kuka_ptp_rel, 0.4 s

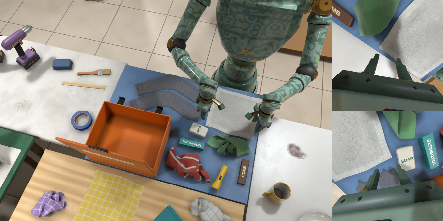R joints 40 24 -50 92 78 -112 7, 470 -138 80, 10 8 -99, 96 -25 7, 47. L joints 36 10 -36 86 73 -129 14, 478 110 90, 6 -4 -100, -93 -37 -4, 47. Torso joints 410. Base. Camera 1170 -130 1368, -46 -14 -88, -26 97 -2

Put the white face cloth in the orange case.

R: PTP_REL {A1 4.34, A2 -5.32, A3 -4.03, A4 -7.08, A5 3.70, A6 -4.75, A7 -9.00}
R: GRIP(36.0)
L: PTP_REL {A1 3.28, A2 -2.00, A3 -3.27, A4 -6.67, A5 -0.19, A6 2.11, A7 -12.43}
L: GRIP(36.0)
